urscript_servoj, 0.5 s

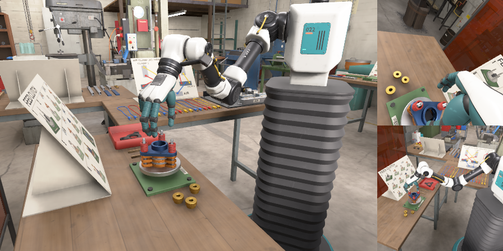R joints 39 18 87 14 -89 5, 597 -357 157, 0 1 -100, 99 -11 -1, 70, tips 15 4 124, 24 89 125, 6 89 125, -10 40 66, -21 39 60. Torso joints 397. Base. Camera 1135 -44 373, -87 -38 -33, -40 92 1
servoj([0.6773, 0.3104, 1.5224, 0.2486, -1.5501, 0.0794])
rq_move(70)
set_thumb([0.015, 0.004, 0.124])
set_index([0.024, 0.089, 0.125])
set_middle([0.006, 0.089, 0.125])
set_ring([-0.010, 0.040, 0.066])
set_little([-0.021, 0.039, 0.060])
set_torso([0.397])
set_base([0.000, 0.000, 0.0000])

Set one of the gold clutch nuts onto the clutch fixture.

servoj([0.7926, 0.1354, 1.2045, 0.1460, -1.3417, -0.0618])
rq_move(142)
set_thumb([0.015, 0.018, 0.124])
set_index([0.024, 0.074, 0.125])
set_middle([0.006, 0.074, 0.125])
set_ring([-0.010, 0.040, 0.065])
set_base([0.000, 0.000, -0.0002])
